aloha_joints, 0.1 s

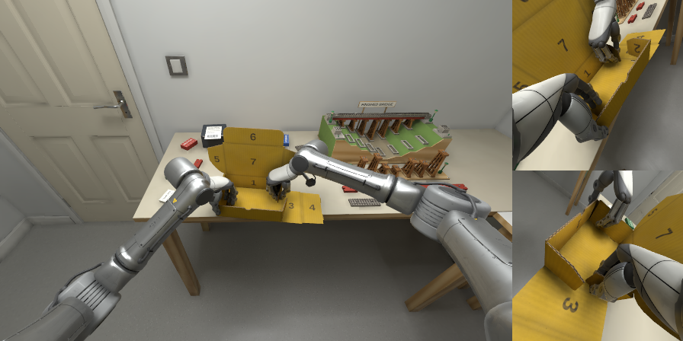R joints 56 39 -60 86 80 -57 -31, 682 -100 868, 4 -7 -100, 19 98 -6, 0, tips 17 41 134, 23 55 134, 6 54 133, -12 53 130. L joints 30 23 -30 108 36 -82 13, 620 93 892, -7 -4 -100, -79 61 3, 46, tips 13 -18 134, 24 -81 135, 6 -82 135, -11 -81 131. Torso joints 773. Base. Camera 135 -2 1480, 75 -2 -66, -2 -100 0
[0.523, 0.404, -0.532, 1.882, 0.637, -1.424, 0.222, 0.45, 0.013, -0.018, 0.134, 0.024, -0.081, 0.135, 0.006, -0.082, 0.135, -0.011, -0.081, 0.131, 0.969, 0.674, -1.041, 1.507, 1.404, -0.997, -0.542, 0.00, 0.017, 0.041, 0.134, 0.023, 0.055, 0.134, 0.006, 0.054, 0.133, -0.012, 0.053, 0.130, 0.773, 0.000, 0.000, 0.000]

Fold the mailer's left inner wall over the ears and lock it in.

[0.530, 0.438, -0.515, 1.864, 0.744, -1.393, 0.116, 0.50, 0.013, -0.015, 0.134, 0.024, -0.086, 0.135, 0.006, -0.085, 0.135, -0.011, -0.087, 0.131, 0.957, 0.664, -1.052, 1.484, 1.403, -0.990, -0.565, 0.00, 0.019, 0.061, 0.127, 0.022, 0.046, 0.130, 0.006, 0.054, 0.133, -0.011, 0.052, 0.130, 0.772, 0.000, 0.000, 0.000]
